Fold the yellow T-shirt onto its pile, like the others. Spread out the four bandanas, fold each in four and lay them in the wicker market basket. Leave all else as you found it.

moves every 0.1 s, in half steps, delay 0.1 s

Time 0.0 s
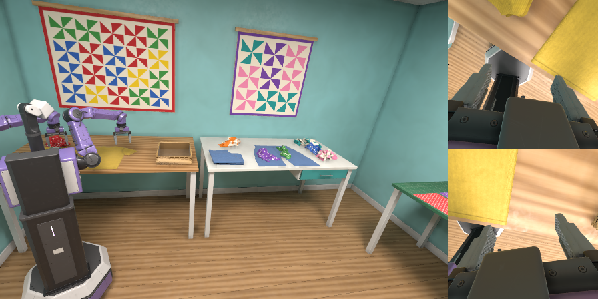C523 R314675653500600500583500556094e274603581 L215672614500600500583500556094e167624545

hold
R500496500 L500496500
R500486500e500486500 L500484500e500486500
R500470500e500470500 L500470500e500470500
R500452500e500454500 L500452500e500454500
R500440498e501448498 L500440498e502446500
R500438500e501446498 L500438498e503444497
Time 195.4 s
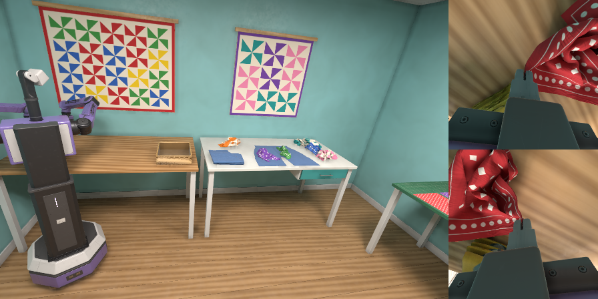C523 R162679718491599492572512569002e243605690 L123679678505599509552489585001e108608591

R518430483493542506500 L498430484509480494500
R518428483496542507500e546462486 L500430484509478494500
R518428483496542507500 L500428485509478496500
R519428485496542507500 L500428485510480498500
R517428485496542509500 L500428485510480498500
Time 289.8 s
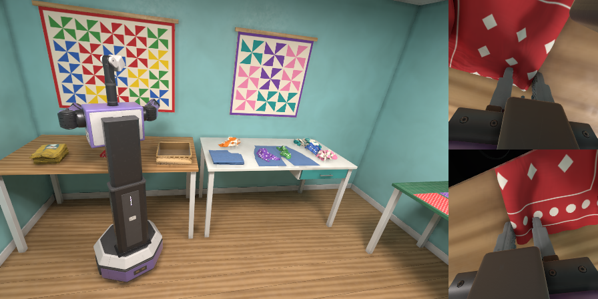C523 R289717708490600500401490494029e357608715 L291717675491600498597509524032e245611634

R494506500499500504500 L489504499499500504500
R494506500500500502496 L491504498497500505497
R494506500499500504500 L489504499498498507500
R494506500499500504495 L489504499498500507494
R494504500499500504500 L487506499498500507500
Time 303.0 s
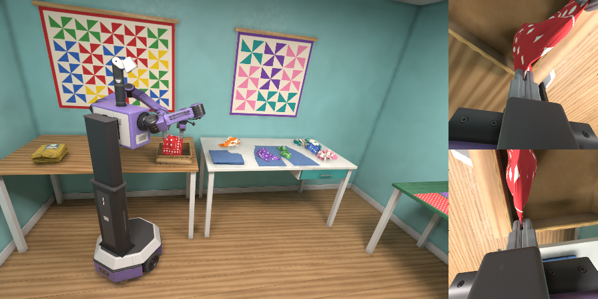C523 R425665675488599503479494598003e464585601 L393665669505599511558506419003e319579692

R496566517495502497500 L494568516497502497500
R496564524493500498500 L491566523495500495500
R494558534493500498500 L492560533495500495500
R494554541494500500500 L490554542495500495500
R492548550496500499500 L490548548495500495500
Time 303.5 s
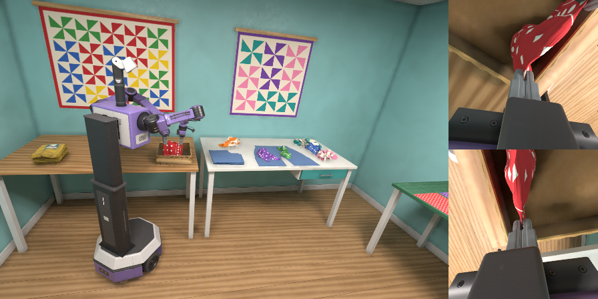C523 R424679679489599500481498598003e462589612 L393679673508599508557502418003e318587696

R490546552495498497500 L486548551495500497500
R490546552495498497500 L487546553495500497500
R490546552 L487546553
R490546552498500499500 L489546552498500499500
R491544554498500499500 L489546552498500499500
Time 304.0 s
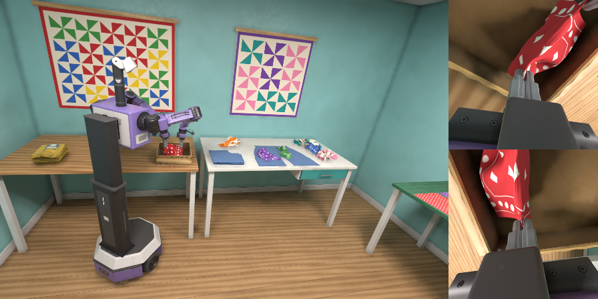C523 R422689689490599495481503598003e456594623 L391689683510599504557498418003e314593699

R491544556498500499500 L487546555498500499500
R491544556 L487546555497500497500
R490544556498500499500 L485544555
R490542556 L485544555498500499500
R490542556498498499500 L487542555498500499500
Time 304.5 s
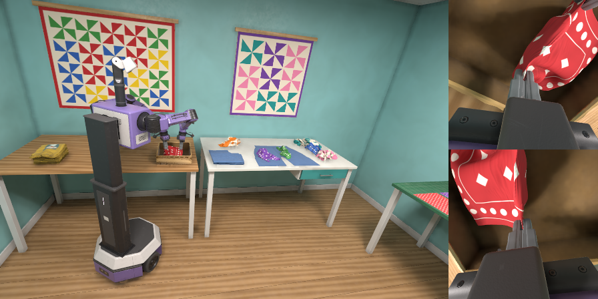C523 R420699700491599493481505598003e448603635 L389699695512599502556495418003e311600702

R490540556 L487542555
R490538552 L489540552
R491534546500500500500 L487536547
R493530537 L489530538498500500500
R495526530 L491526529
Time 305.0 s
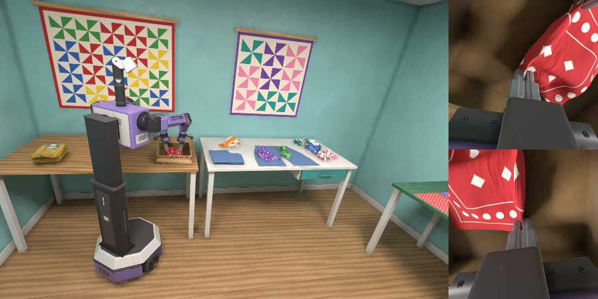C523 R418708712491599491480507598003e436614644 L386708706513599501556494418003e309608703

R496520524 L493522522
R496516517 L494518516
hold
L497504505
hold
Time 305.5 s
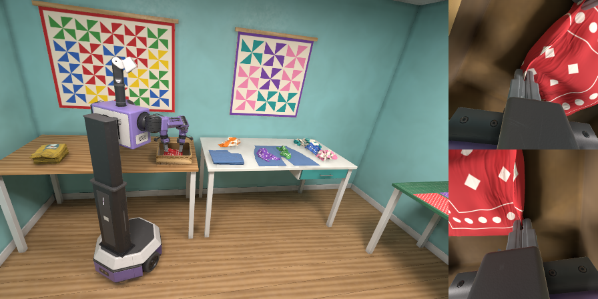C523 R417712716491599491480507598003e428620647 L385712710512599500556493417003e309612702

hold
R503490495 L499492496
R503480489 L499482490502498500500
R505466480502500500500 L501466479502498501500
R505454472 L503454470
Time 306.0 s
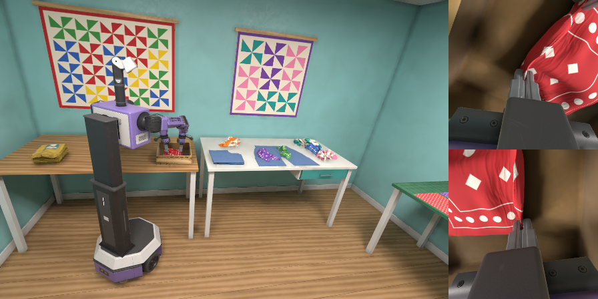C523 R417711716491599491481507598003e430618646 L386711710513599500556493418003e309611702

R507438461504500501500 L504442460503498503500
R507428453504500501500 L505432453503498503500
R508422449504498501500 L508426449505498503500
R509420446502496501500 L509424446503498503500
R510422444502496501500 L509424444503498503500
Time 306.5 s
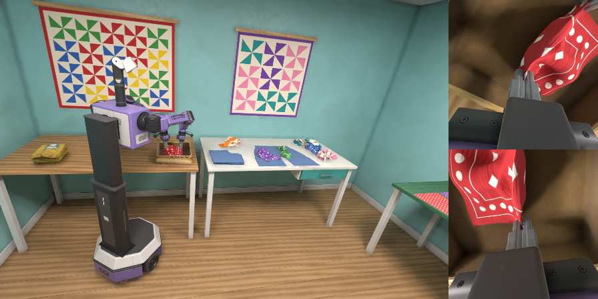C523 R418697706491599495480503598003e446602636 L387697700511599504557497418003e309598702

R510424444502494501500 L509426444
R510424444 L508428442500496502500
R511424446502494500500 L510426444500496502500
R508422450500494500500 L509424444502496501500
R508422457500492502500 L507424447503496503500
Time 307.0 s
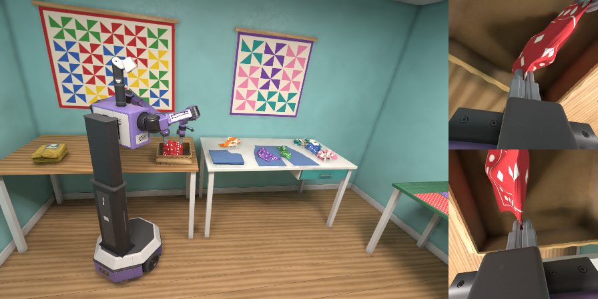C523 R421681694491600497477501597003e455591624 L389681688510599505559499420003e311587699

R505418464500490502500 L506422449502494501500
R502418468500486500500 L505420453500494502500
R497416472500486500500 L501418454498494500500
R494416475498484500500 L497420457498494500500
R491422480498486500500 L496428462500494500500
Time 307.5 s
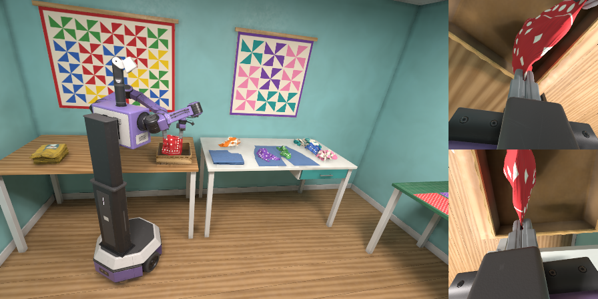C523 R421665687490599497470500595003e458584616 L391665678509599507562500422003e311579696

R492432484498488499500 L496436470500494500500
R493448489500490498500 L496452476
R495462495 L498464484498496500500
R496476499500496500500 L498480492
hold
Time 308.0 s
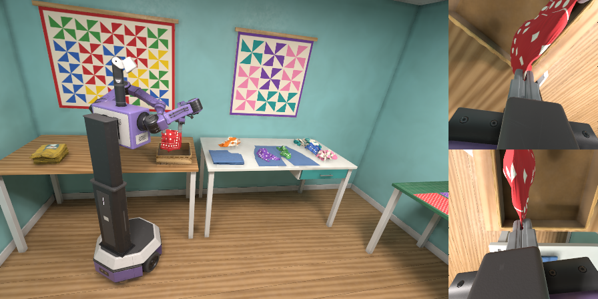C523 R420652684491600496462500593003e458578611 L390652671509599507565500424003e309572694

hold
hold
hold
hold
hold
